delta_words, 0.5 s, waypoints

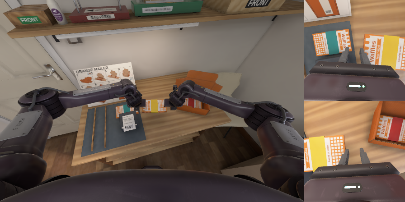R 133 592 424, 1 90 44, 100 -1 1, 34. L -96 591 420, -2 90 44, 100 1 3, 33. Base. Head 0 52. Camera 705, 0 79 62, 100 0 0

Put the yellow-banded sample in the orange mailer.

R left 4 up 2 near 2 tipleft 1 open 2 L right 6 up 2 near 1 tipright 1 open 2 B578388400
